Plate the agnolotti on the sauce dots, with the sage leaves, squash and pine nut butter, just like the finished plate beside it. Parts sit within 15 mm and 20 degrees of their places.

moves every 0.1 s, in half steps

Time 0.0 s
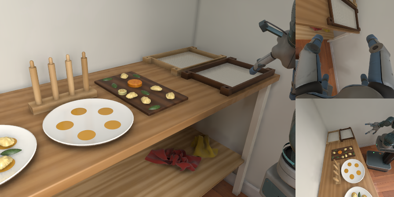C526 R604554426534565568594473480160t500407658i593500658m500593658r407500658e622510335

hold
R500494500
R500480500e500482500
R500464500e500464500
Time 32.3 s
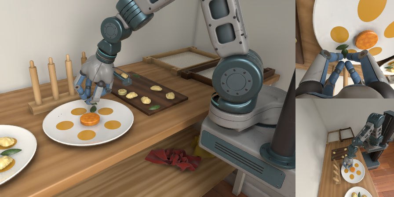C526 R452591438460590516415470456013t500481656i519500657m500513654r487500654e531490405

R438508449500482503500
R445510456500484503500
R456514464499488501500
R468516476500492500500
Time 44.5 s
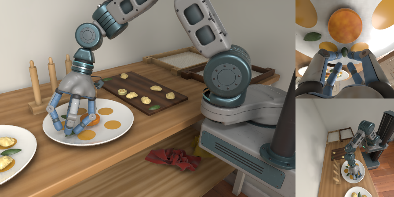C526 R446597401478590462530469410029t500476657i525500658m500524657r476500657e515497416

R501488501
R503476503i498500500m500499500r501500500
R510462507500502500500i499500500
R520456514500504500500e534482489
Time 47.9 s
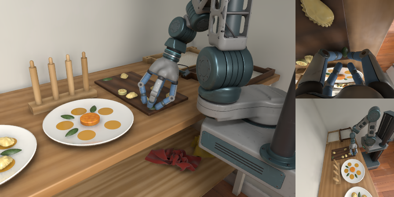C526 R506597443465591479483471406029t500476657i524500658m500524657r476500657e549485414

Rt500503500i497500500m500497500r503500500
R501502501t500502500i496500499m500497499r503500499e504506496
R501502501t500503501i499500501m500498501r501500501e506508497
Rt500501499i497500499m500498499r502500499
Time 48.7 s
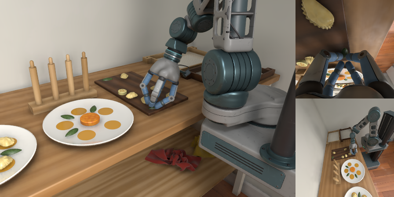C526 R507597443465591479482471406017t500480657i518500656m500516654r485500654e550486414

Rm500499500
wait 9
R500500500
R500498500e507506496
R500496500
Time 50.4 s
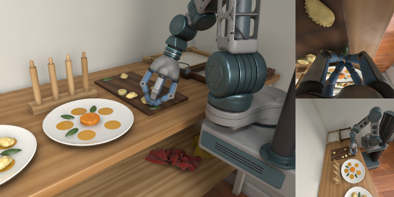C526 R507594443465591479483472406011t500483655i512500655m500514654r487500654e551486412

Rt500498501i501500501m500502502r497500502
Rt500498502i505500503m500505503r495500503
R500500500t500501500i499500500m500500501r500500501
R500498500t500502499i498500499m500498499r502500499
R497494497t500500499i501500499m500500499r500500499
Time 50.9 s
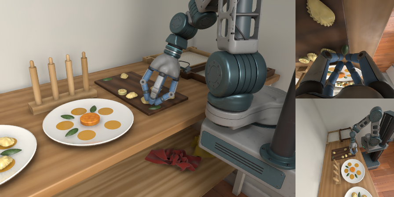C526 R507593443465591479482471406016t500482657i515500657m500517657r483500657e552486411

R494492497t500495500i506500500m500505500r495500500
R496490499t500493502i510500502m500508502r492500502
R500488500t500494501
R501488501m500504501r496500501
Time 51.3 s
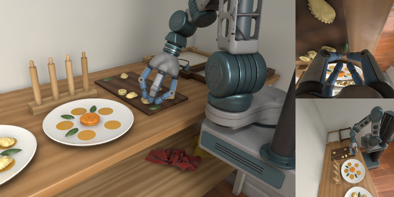C526 R506591442465591479483472406026t500477658i522500657m500522657r478500657e552485409

R500488500t500499500
R500490500
R500494500r499500500
hold
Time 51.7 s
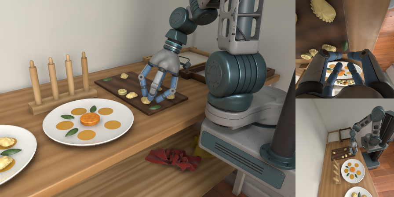C526 R506589442465591479482472406029t500476658i524500658m500524658r476500657e552485408

hold
R497506500500512500500
R493512499500520500500
R494520497500516500500
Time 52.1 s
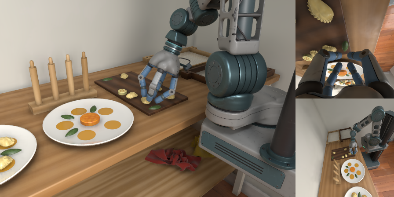C526 R506590442464591481476471407029t500476658i524500658m500524658r476500658e552485407

R497526500
R499526501
R500522500
R501514499e503506508
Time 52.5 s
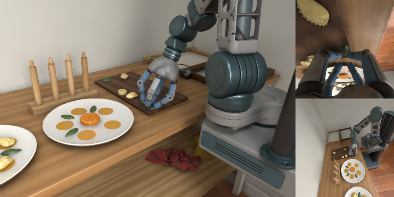C526 R505596442463591482473471408029t500476658i524500658m500524658r476500658e551486410

R501508501t500501500i499500500m500499500r501500500e504506504
R503504500t500504499i494500498m500494498r506500498
Rt500503500i497500500m500497500r503500500
R501502501t500503499i495500498m500495498r504500498
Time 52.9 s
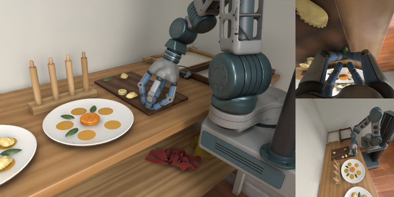C526 R505597443463591482473471408023t500479657i521500657m500521657r479500657e552486411

Rt500502501i499500501m500499501r501500501
Rt500502499i497500499m500497499r503500499
R503500500t500504498i494500498m500494498r506500498
Rm500494497
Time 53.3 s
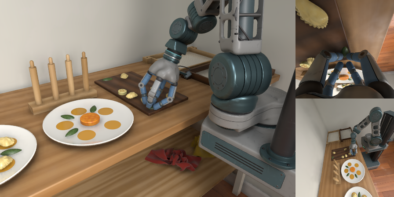C526 R506597443463591482473471408018t500480657i520500657m500518656r482500656e552486411

R501502501i494500497
hold
hold
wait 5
R500500500
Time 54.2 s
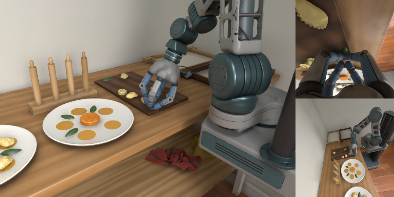C526 R506597443463591482473471408013t500481656i519500657m500513654r486500655e552487411

R500498500
R500494500
R500492500
R500490500
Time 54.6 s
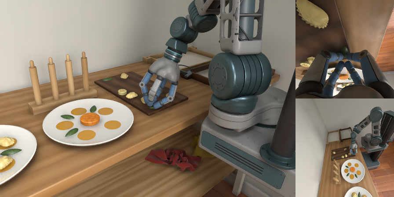C526 R506596443463591482473471408013t500481656i519500657m500513654r486500655e552486410

R500486500
R501484501
R500482500
R496486499500496500500
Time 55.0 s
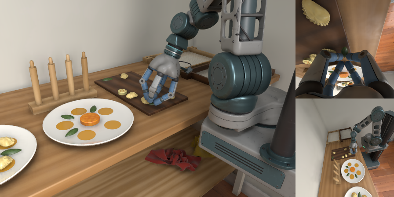C526 R506592443463591482473472408013t500481656i519500657m500513654r486500655e553486408

R493490493500490500500
R489494489500484500500
R486494486500480500500
R483496483499476499500
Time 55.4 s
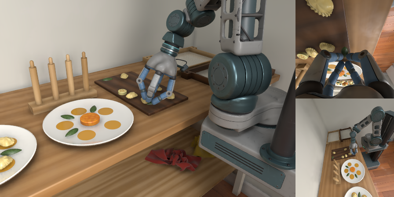C526 R503591440466592478485472405013t500481656i519500657m500513654r486500655e552486408

R482496482500474500500
R480496477500470500500
R479496476499468501500
R476498476499466501500
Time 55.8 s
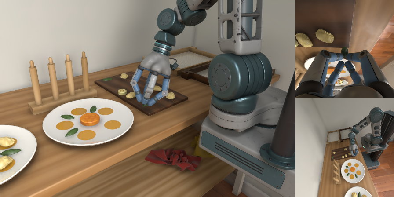C526 R500590435471591472503471404013t500481656i519500657m500513654r486500655e550486410

R475498477500466500500
R476498473500466500500
R477498474500466500500
R476500476499466501500
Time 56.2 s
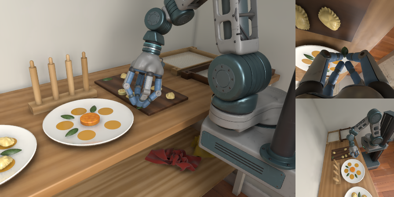C526 R494590430480592465529471409013t500481656i519500657m500513654r486500655e546488412

R476500476499466501500
R476500476500466500500
R477500474500466500500
R477500474499468501500
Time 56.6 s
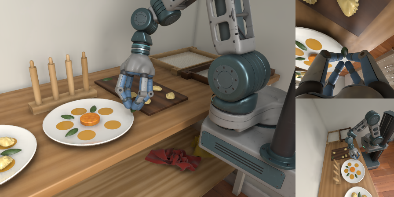C526 R490590424490591461551471419013t500481656i519500657m500513654r486500655e541489414

R477500477499468501500
R477500477500466500500
R476502476500466500500
R476502476500466500500
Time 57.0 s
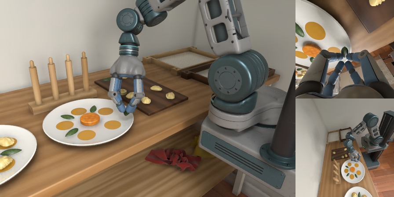C526 R485590419499591459569471434013t500481656i519500657m500513654r486500655e535491416

R477502477499466501500
R477502477499466501500
R476502476500466500500
R476502476501468501500
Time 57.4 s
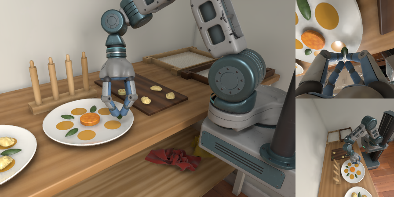C526 R480591414510591460584471454013t500481656i519500657m500513654r486500655e528494416

R476504476501468501500e469522491
R477504477500466500500
R477506477500466500500
R477506477499468501500
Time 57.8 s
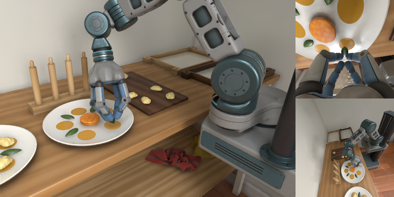C526 R476592410518591463592471472013t500481656i519500657m500513654r486500655e522498415

R479506479499468501500
R480506480500472500500
R482508484500476500500
R486512486500480500500
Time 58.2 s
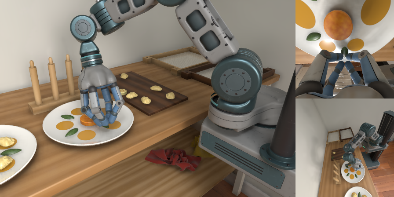C526 R472593405526591468596471494013t500481656i519500657m500513654r486500655e516502413

R489514489500484500500
R493518493500490500500
R499520499
R501516501
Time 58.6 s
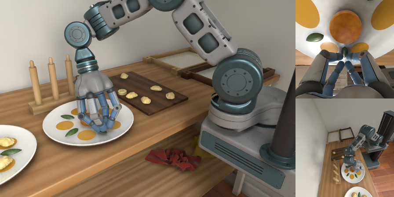C526 R471597404528591470596471500013t500481656i519500657m500513654r486500655e513504412

R501510501
R503500497t500501499i497500498m500503501r498500500
R504494496t500497501i502500500m500508503r493500502
R504494496t500495501i506500501m500511503r490500503
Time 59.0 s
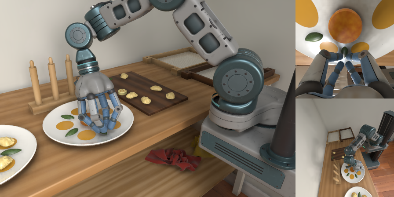C526 R471597404528591470596471500019t500479657i519500656m500518656r482500655e513504412

Rt500495501
hold
hold
hold
R500488500r499500500
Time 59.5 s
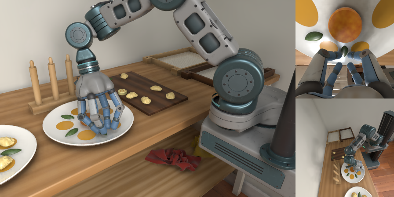C526 R471597404528591470596471500030t500475657i524500657m500524657r476500657e513504412

R500476503t500501500i499500500m500499500r501500500
R499464513500506500500r500500501
R497460525499514499500r501500500
R496462544497524497500r499500500
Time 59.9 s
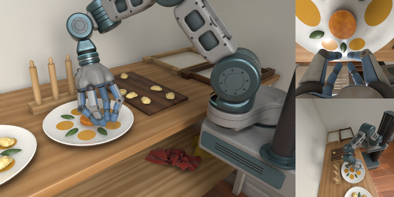C526 R471592405527591469596471497029t500476657i524500657m500524657r476500658e515502414

R493470558494530497500
R491476568494536497500
R491480573494538497500
R491484573494538497500
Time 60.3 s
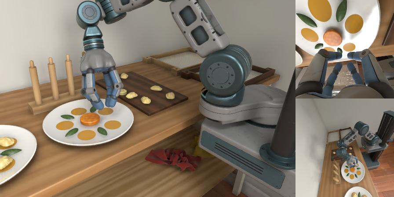C526 R469585419519590460591469473028t500476657i524500657m500524657r475500658e515500428

R491488573493538499500r501500500
R491490574493540499500
R491492574493540499500
R490492575494540500500
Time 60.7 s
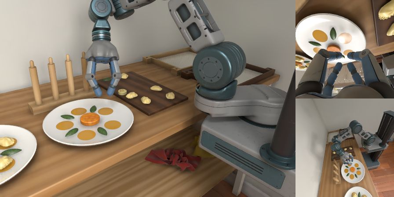C526 R467582434508588453580466450028t500476657i524500657m500524657r476500658e516501442

R490494575494538500500
R493494575494538500500
R493498575494538500500
R493498575493540501500
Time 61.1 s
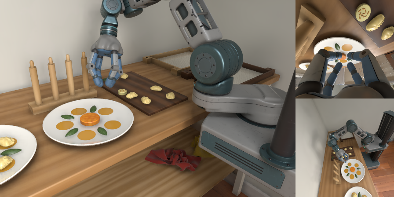C526 R464581450494586449563463431028t500476657i524500657m500524657r476500658e519502454

R491498573494540503500
R493498575496538501500
R493500575496538501500
R493502575494540503500
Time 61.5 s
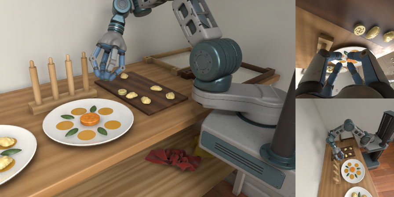C526 R462581466479584450541461418028t500476657i524500657m500524657r476500658e523503463

R493504575496540504500
R493504575496538504500
R491504573497538503500
R493508575497540503500
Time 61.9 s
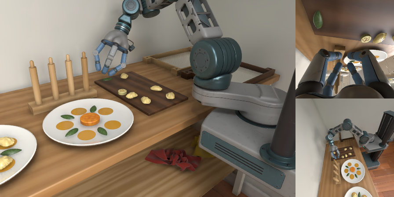C526 R460582482463581455518459411028t500476657i524500657m500524657r476500658e527505470

R494510574496540504500
R494512571497538506500
R494514568499536504500
R496518555499530504500
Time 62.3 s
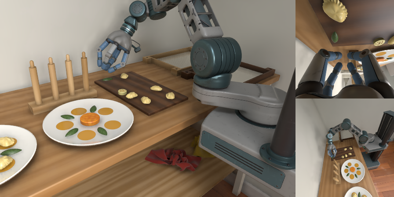C526 R459584495451579464497457410028t500476657i524500657m500524657r476500658e530506475

R497520545500524503500e503516506
R497520531500516503500
R496516516500510500500
R499512507500504500500
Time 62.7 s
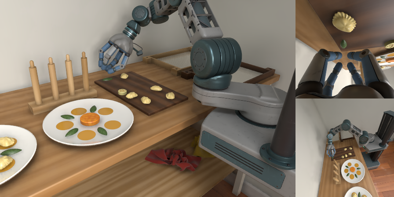C526 R458588504444578471483456412028t500476657i524500657m500524657r476500658e531509476

hold
hold
hold
R501514504
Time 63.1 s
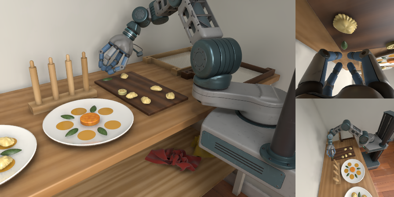C526 R457589504444578472483456412028t500476657i524500657m500524657r476500658e530509477

R501530507
R500534506
R501526501
R501516499
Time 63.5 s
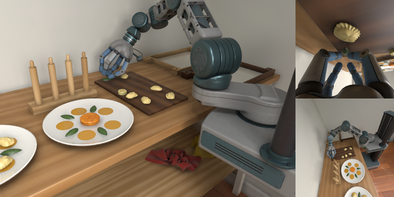C526 R458595505444578471483456412028t500476657i524500657m500524657r476500658e530512478

R500510500i499500500r501500500
R501506501t500503499i495500498m500495498r506500498
R501504501t500503500i498500500m500497500r503500500
Rt500502499i496500498m500496498r504500498
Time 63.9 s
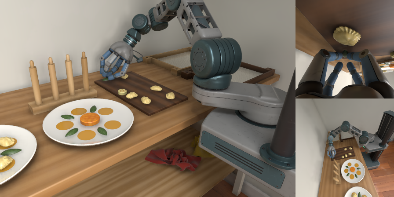C526 R458596505444578472483456412024t500478657i521500656m500521656r480500657e530513479

R501502501t500503501i499500501m500499501r501500501
Rt500501499i498500499m500498499r503500499
R503502500t500503500i498500501m500499501r502500501
R503502500t500501499i498500499m500499499r502500499
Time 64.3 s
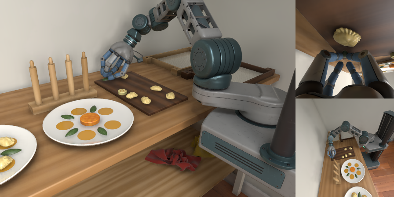C526 R458597506444578472483456412020t500480657i520500657m500519656r482500657e530513479

Rt500504499i494500498m500495498r505500498
Ri494500497
hold
R500500500t500503498
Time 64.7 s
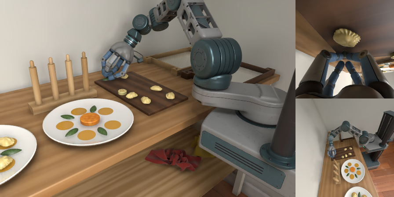C526 R458597506444578472483456412015t500480657i519500657m500515655r486500655e530513479

hold
hold
hold
hold
hold
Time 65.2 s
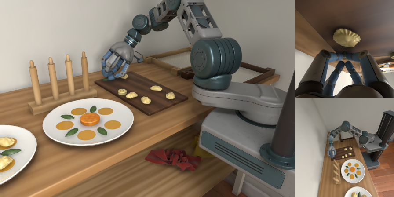C526 R458597506444578472483456412015t500480656i519500657m500515654r486500655e530513479

hold
R500498500
R500498500
R500494500
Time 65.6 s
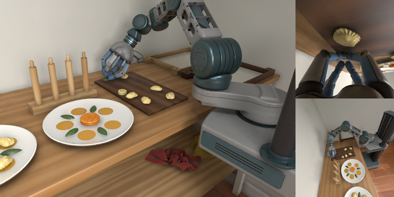C526 R458597506444578472483456412015t500480656i519500657m500515654r486500655e530513479

R500492500
R500488500
R500486500
R500484500
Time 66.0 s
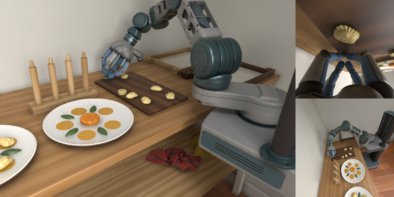C526 R458594506444578472483456412015t500480656i519500657m500515654r486500655e530512478

R501482499
R503484489
R506488475
R507490459
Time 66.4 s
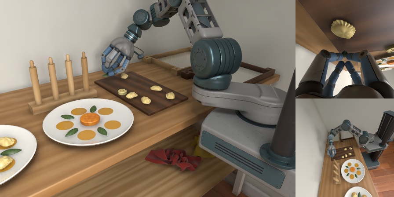C526 R459591503444578472483456412015t500480656i519500657m500515654r486500655e531509476

R512492446
R514494435501502499500
R516496425
R516496414
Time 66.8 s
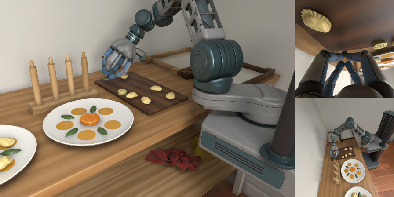C526 R462590490444578473482456412015t500480656i519500657m500515654r486500655e532502464

R517498410499502499500
R519498405500502497500
R520498404
R520500404
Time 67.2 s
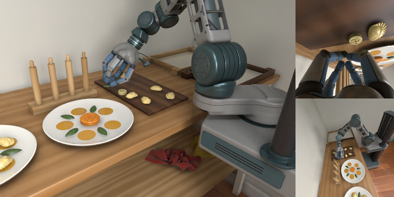C526 R465589470444579474480457412015t500480656i519500657m500515654r486500655e535495447

R519502405500502497500
R519504405
R520504404
R519506408
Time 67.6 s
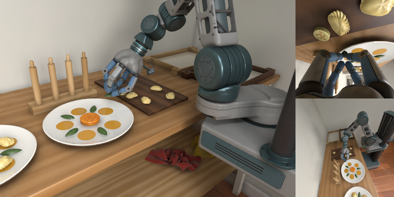C526 R469590453444579475479457412015t500480656i519500657m500515654r487500655e538490432

R517506412500502497500
R516508419
R516510431e514498449
R512514446e510504462
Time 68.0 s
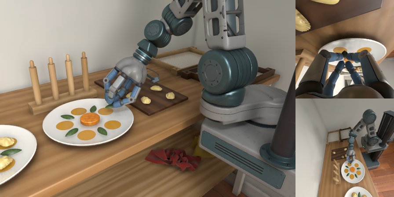C526 R473592434445580475478457412015t500480656i519500657m500515654r487500655e542488420

R507518459e506510472
R504522479
R503522492
R501516501
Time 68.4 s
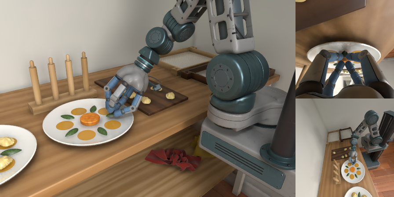C526 R474596428445580475478457412015t500480656i519500657m500515654r487500655e542489417

R500510500
R497500500t500501500i498500499m500503501r497500501
R496494499t500498501i502500500m500507502r492500502
R496494499t500495501i505500501m500510503r489500503
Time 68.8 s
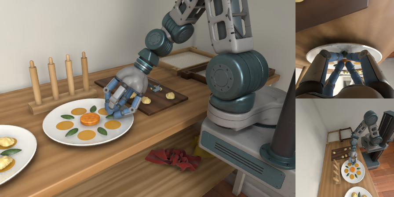C526 R474597428445580475478457412017t500480657i519500656m500517655r484500655e541490417

Ri506500501r491500502
hold
hold
R500498500
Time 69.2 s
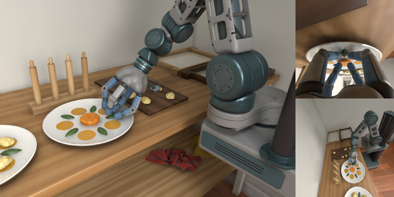C526 R474597428445580475478457412030t500475657i525500657m500524657r475500658e541490417

R500492500
R500482500
R503470503500502500500t500488500i512500500m500512500r488500500
R507460507501502499500t500477500i523500500m500524500r477500500
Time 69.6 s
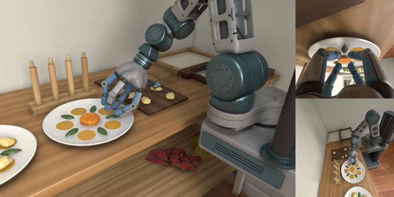C526 R474592428445580476477458412041t500469658i530500657m500530658r470500658e543488415

R517454520501504496500t500479500
R530452538503508494500i514500500
R544458555504510490500
R555470567504512487500
